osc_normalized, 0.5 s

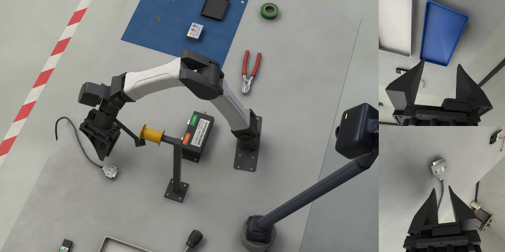R 480 -158 44, 29 51 -81, 25 77 58, 30. L 396 296 111, 1 -2 -100, 8 100 -1, 75. Camera 146 638 1742, 5 -48 -87, -99 -16 3

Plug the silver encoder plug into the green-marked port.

[0.039, 0.092, -0.120, 0.024, -0.003, -0.002, 0.56, 0.000, 0.000, 0.000, 0.000, 0.000, 0.000, -1.00]
